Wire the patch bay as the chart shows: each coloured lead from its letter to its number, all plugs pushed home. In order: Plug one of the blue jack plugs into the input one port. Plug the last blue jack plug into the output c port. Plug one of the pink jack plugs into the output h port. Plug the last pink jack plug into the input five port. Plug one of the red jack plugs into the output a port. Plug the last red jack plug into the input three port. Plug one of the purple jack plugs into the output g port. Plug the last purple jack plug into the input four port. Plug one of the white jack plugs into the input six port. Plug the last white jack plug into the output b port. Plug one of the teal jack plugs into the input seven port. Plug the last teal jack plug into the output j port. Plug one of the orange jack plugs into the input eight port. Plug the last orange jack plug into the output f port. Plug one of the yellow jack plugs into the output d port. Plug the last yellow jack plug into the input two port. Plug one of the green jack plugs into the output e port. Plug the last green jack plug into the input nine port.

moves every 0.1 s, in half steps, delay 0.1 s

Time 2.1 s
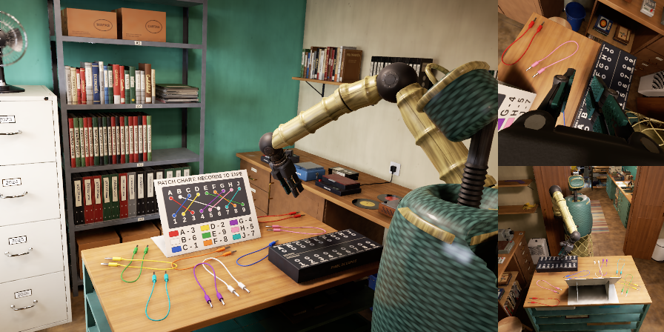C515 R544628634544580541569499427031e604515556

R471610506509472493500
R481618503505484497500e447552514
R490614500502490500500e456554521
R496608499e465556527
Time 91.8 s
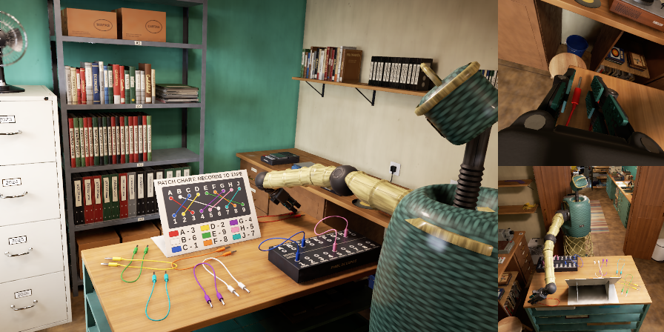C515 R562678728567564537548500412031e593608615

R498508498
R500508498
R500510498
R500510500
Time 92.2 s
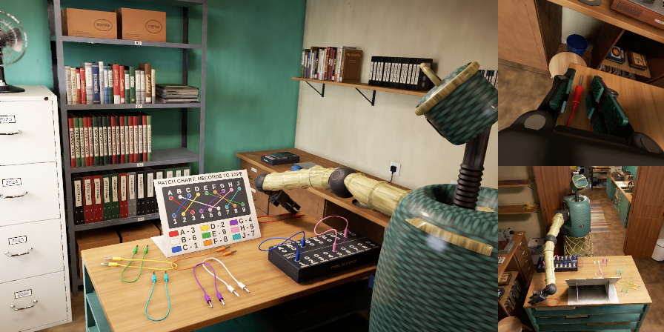C515 R562680728567564537548500412030e592610614

R498510500
R500498498
hold
hold
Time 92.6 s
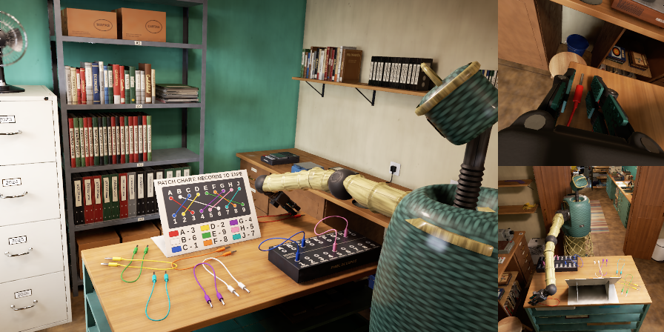C515 R562681728567564538548501412030e592610614

hold
hold
hold
R498498500500500500469
hold
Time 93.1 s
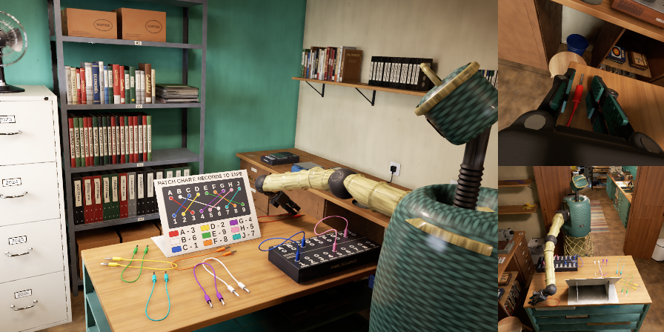C515 R562681728567564537548500412030e592610614

hold
R500498498
hold
hold
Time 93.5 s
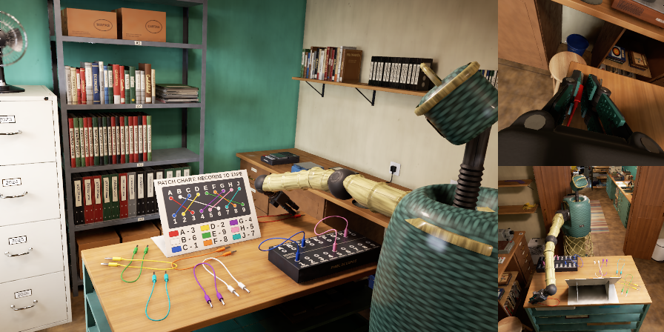C515 R561681728567564537548500412012e592611614

R500490498
R500476498
R500454498498502502500
R501434496
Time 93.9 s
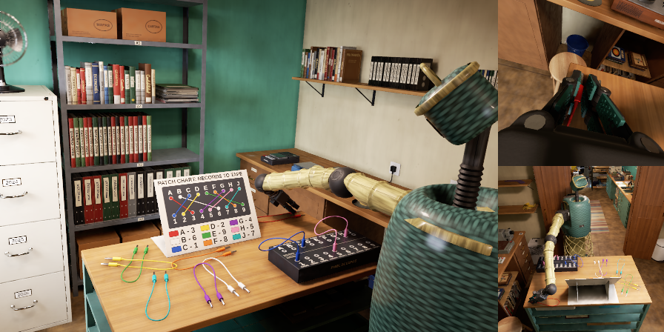C515 R561678728567564537548500412012e593606615

R499412492500504502500
R500396488497506504500
R499388480497512508500e520434503
R499388469495518509500e520440499
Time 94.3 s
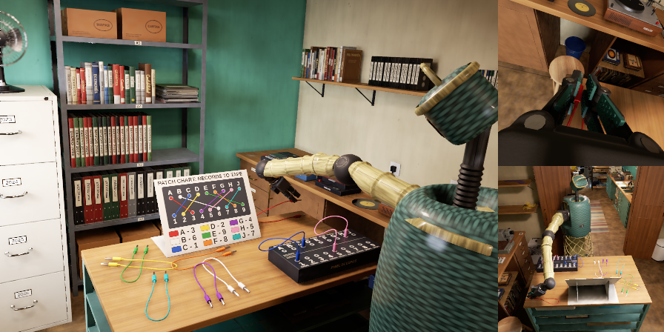C515 R561658727567566534545500411012e598591616

R497396455494524513500e520440499
R495408441493532519500
R495426428492538523500
R492444422492544527500
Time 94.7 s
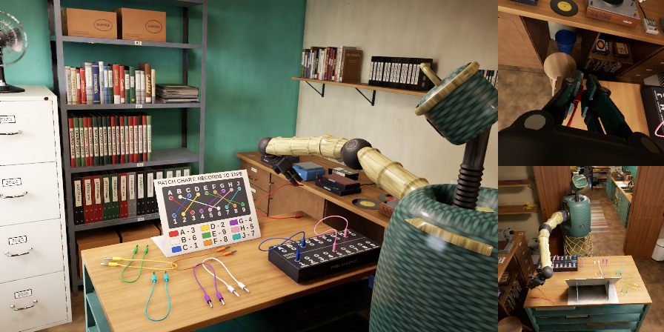C515 R560636716563575518527501404012e605577616

R493462418493546529500
R493472416495546532500
R493482414499548532500e590448504
R492488412501548533500e597452503
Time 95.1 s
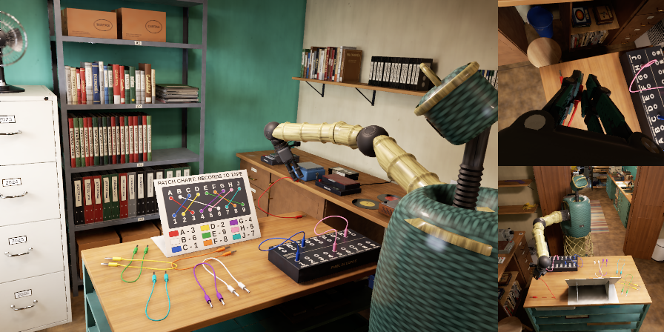C515 R559629698547588498493501400012e622565617

R490492411503548531500e607468505
R489496413505548531500e613478503
R489500413510546530500e611484499
R488502411512546528500e608488495
